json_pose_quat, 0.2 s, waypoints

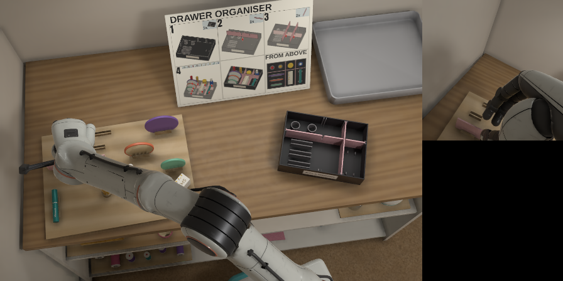R 711 419 94, 5 23 -97, 97 -22 0, 16, tips 22 48 176, 34 85 178, 9 85 178, -14 57 94, -31 56 85. Base. Camera 55 246 1391, 38 -15 -91, -39 -92 -1
{"arm": {"position": [0.711, 0.419, 0.094], "rotation": [0.072, -0.777, -0.619, -0.091], "gripper": 0.016, "thumb": [0.022, 0.048, 0.176], "index": [0.034, 0.085, 0.178], "middle": [0.009, 0.085, 0.178], "ring": [-0.014, 0.057, 0.094], "little": [-0.031, 0.056, 0.085]}, "base": [0.000, 0.000, 0.000]}

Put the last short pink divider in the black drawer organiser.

{"arm": {"position": [0.711, 0.418, 0.084], "rotation": [0.071, -0.777, -0.619, -0.094], "little": [-0.030, 0.056, 0.084]}}
